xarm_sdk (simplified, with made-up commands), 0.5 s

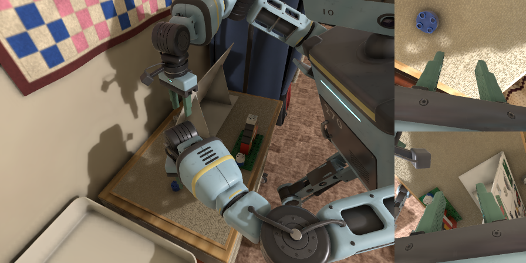R 560 -120 269, 0 0 -100, 65 -76 0, 46. L 560 34 87, -2 0 -100, -99 16 1, 46. Base. Camera 531 410 668, -2 -72 -69, -99 9 -7
right.set_servo_cartesian([560.0, -119.9, 268.9, -179.8, 0.1, 40.3])
right.set_gripper_position(352)
left.set_servo_cartesian([559.7, 33.9, 86.7, 179.2, -0.3, -99.0])
left.set_gripper_position(357)
base.move(0.0, 0.0, 0.0)

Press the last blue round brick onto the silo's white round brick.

right.set_servo_cartesian([623.5, -195.7, 228.3, -180.2, -0.3, -11.8])
left.set_servo_cartesian([612.1, -4.3, 60.2, 179.8, -0.8, -111.7])
